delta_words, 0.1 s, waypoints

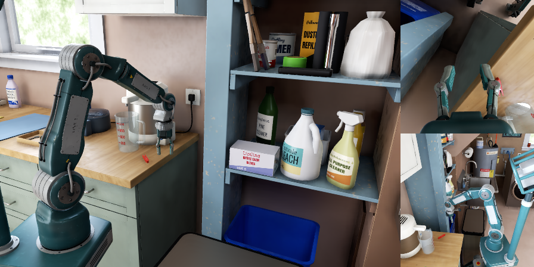R -129 472 1142, 1 100 -3, -99 1 -10, 36. Base. Camera 1459, 1 33 95, 100 -2 0

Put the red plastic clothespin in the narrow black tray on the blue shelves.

R left 62 down 3 away 61 tipnear 1 ccw 11 close 1 B500500500
